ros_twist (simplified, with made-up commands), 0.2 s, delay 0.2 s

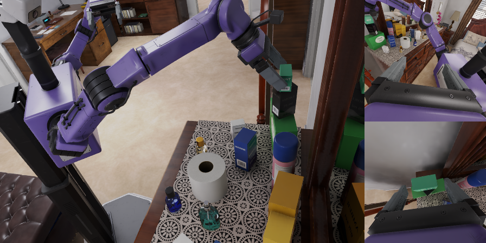R 673 -470 262, 50 -36 -79, -59 -81 0, 94. L 315 59 354, -20 -91 -35, -98 21 2, 94. Camera 276 -986 669, 17 75 -64, 92 -35 -18

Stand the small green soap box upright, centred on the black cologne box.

right_twist: {linear: {x: -0.064, y: 0.045, z: 0.101}, angular: {x: 0.00, y: 0.00, z: 0.00}}
right_gripper: {position: 0.094}
left_twist: {linear: {x: 0.000, y: 0.000, z: 0.000}, angular: {x: 0.00, y: 0.00, z: 0.00}}
left_gripper: {position: 0.094}
